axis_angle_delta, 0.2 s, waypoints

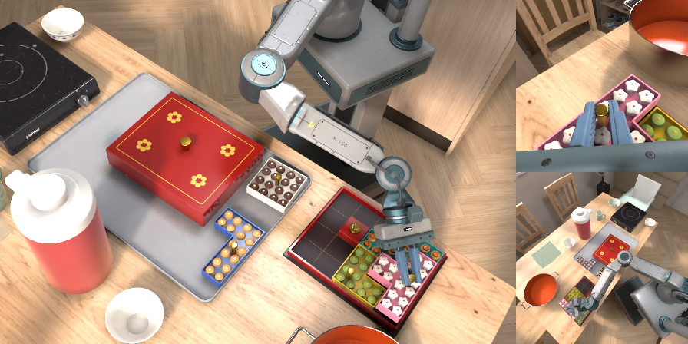R 321 668 86, 24 79 -57, 95 -30 -1, 15. Camera 917 879 1153, -35 -46 -82, -85 52 7

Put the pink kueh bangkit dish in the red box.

position: -0.1 0.0 -1.4; rotation: 0.24 -0.66 0.71 0.9; gripper: 0.0
